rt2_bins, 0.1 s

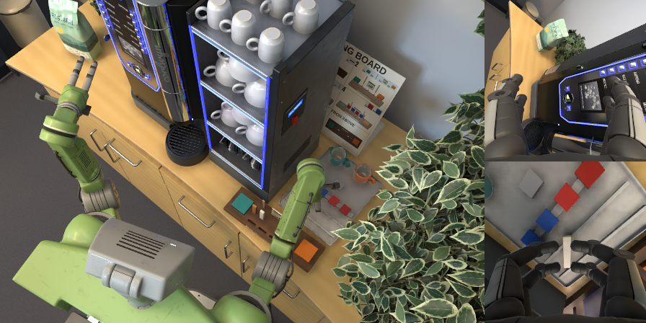R 598 -184 51, 15 -6 -99, -85 -51 -10, 15, tips 18 -16 131, 18 15 131, -18 15 131, -18 -15 131. L 443 524 440, 74 50 -44, 60 -20 78, 126, tips 18 74 147, 18 -74 147, -18 -74 147, -18 74 147. Base. Camera -19 -275 1493, 39 23 -89, 47 -88 -2

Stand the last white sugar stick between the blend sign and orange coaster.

0 128 128 125 128 128 128 224 128 128 128 128 128 128 128 128 128 128 128 128 128 128 128 128 128 128 0 128 128 128 128 128 128 128 128 128 128 128 128 128 128 128
